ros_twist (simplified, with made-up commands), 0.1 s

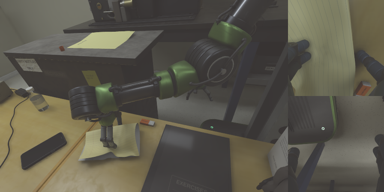R 275 -68 587, -11 -8 -99, 99 -5 -10, 126, tips 0 -75 146, 12 74 147, -12 74 147. L 544 464 777, 1 -2 -100, 19 -98 2, 80, tips 0 45 145, 12 -53 145, -12 -51 145. Camera 252 729 1219, 38 -70 -60, -91 -38 -13

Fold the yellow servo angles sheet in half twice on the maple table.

right_twist: {linear: {x: 0.000, y: 0.000, z: 0.000}, angular: {x: 0.00, y: 0.00, z: 0.00}}
right_gripper: {position: 0.126}
right_thumb: {thumb_x: 0.000, thumb_y: 0.000, thumb_z: 0.000}
right_index: {index_x: 0.000, index_y: 0.000, index_z: 0.000}
right_middle: {middle_x: 0.000, middle_y: 0.000, middle_z: 0.000}
left_twist: {linear: {x: 0.003, y: -0.017, z: 0.008}, angular: {x: 0.00, y: 0.00, z: 0.00}}
left_gripper: {position: 0.091}
left_thumb: {thumb_x: 0.000, thumb_y: 0.033, thumb_z: 0.000}
left_index: {index_x: 0.000, index_y: -0.022, index_z: 0.003}
left_middle: {middle_x: 0.000, middle_y: -0.030, middle_z: 0.003}
